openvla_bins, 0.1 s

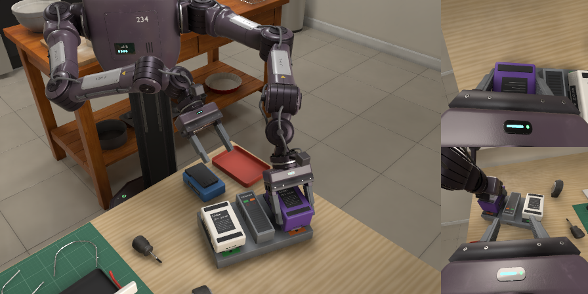R -8 14 1042, 49 86 -13, -79 38 -48, 64. L 182 165 1015, 20 98 9, -95 22 -25, 75. Camera 1679, -1 -79 -61

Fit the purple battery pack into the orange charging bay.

128 128 128 128 128 128 148 128 132 125 129 138 135 150
